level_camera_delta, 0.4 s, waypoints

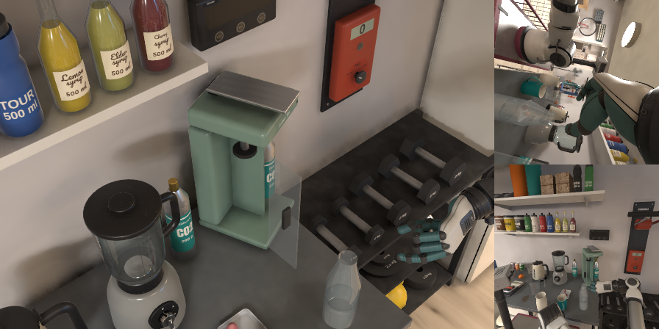R 283 895 702, -90 41 15, -21 -12 -97, 37, tips 15 11 124, 15 83 125, 6 43 75, -10 40 66. Camera 2054, -2 69 72, 100 2 0

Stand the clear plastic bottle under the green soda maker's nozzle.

R480554508512482503500t500500500i500500500m500501500r500500500
